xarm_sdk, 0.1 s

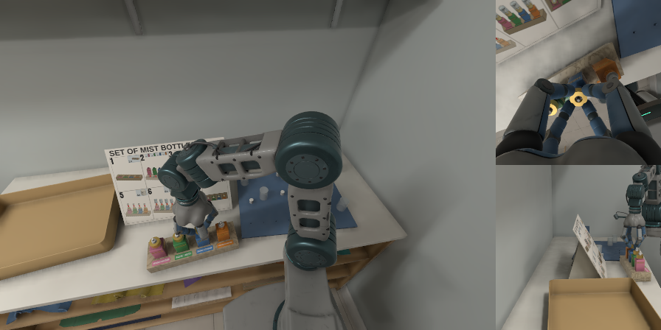R 362 245 130, 0 0 -100, -93 -36 0, 24, tips 0 -21 156, 22 0 156, 0 22 157, -21 0 156. Base. Camera 21 149 719, 71 -13 -70, -18 -98 0
arm.set_servo_cartesian([361.6, 244.5, 130.3, -179.9, -0.3, -69.0])
arm.set_gripper_position(128)
arm.move_thumb(0.0, -21.4, 156.1)
arm.move_index(21.8, 0.0, 156.5)
arm.move_middle(0.0, 21.9, 156.9)
arm.move_ring(-21.5, 0.0, 156.4)
base.move(0.0, 0.0, 0.0)

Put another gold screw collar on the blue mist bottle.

arm.set_servo_cartesian([361.7, 244.6, 128.2, -179.9, -0.3, -75.0])
arm.set_gripper_position(49)
arm.move_thumb(0.0, -10.3, 151.1)
arm.move_index(3.3, 0.0, 146.9)
arm.move_middle(0.0, 1.0, 145.9)
arm.move_ring(-2.8, 0.0, 146.2)
base.move(0.2, 0.1, 0.0)
